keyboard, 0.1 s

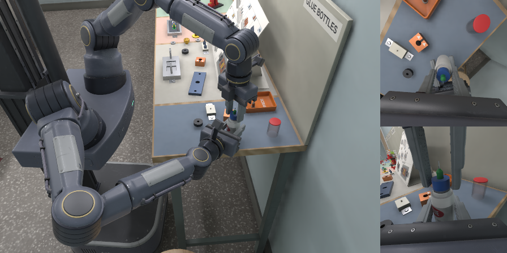R 120 639 663, 56 17 81, 82 0 -57, 40. L 114 581 653, 0 100 0, 61 0 -79, 36. Base. Camera 681, -2 69 72, 100 3 0

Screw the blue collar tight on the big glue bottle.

R> x7 L> q10
